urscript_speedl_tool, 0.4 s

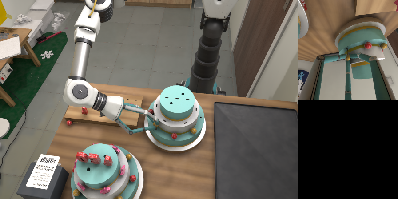R -12 702 426, 81 58 -5, 43 -53 73, 12, tips 0 -13 198, 11 5 199, -11 6 199. Base. Camera 1638, -3 79 61, 100 4 0

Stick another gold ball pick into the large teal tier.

speedl(in_tool([0.008, -0.006, 0.004, 0.02, 0.01, -0.02]), a=5)
rq_move(255)
set_thumb([0.000, 0.000, 0.000])
set_index([0.000, 0.000, 0.000])
set_middle([-0.001, -0.003, 0.000])
set_base([0.000, 0.000, 0.000])
